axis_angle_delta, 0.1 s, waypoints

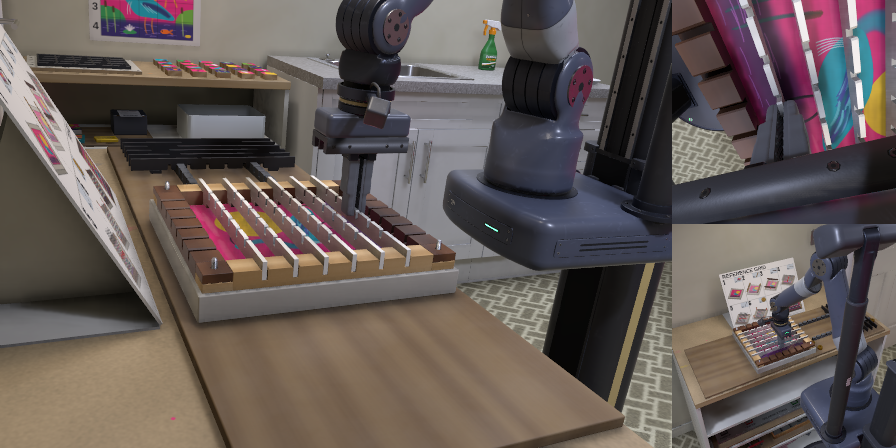R 425 132 75, 0 -2 -100, 100 6 0, 4. Base. Camera 740 858 329, -35 -87 -34, -94 34 9

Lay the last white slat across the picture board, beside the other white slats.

position: 0.0 0.0 -0.2; rotation: -0.96 -0.26 0.01 0.8; gripper: 1.6
base: 0.1 0.0 0.0
